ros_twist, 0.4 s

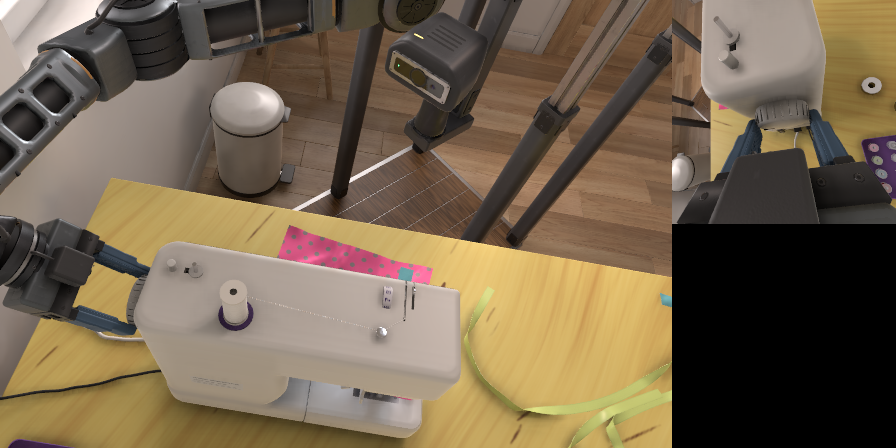R 880 192 1002, -55 40 -74, 70 70 -14, 61. Camera 894 506 1582, -41 -38 -83, -79 60 12

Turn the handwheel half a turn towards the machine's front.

twist: {linear: {x: 0.000, y: -0.004, z: 0.000}, angular: {x: 0.65, y: -0.64, z: 0.00}}
gripper: {position: 0.055}
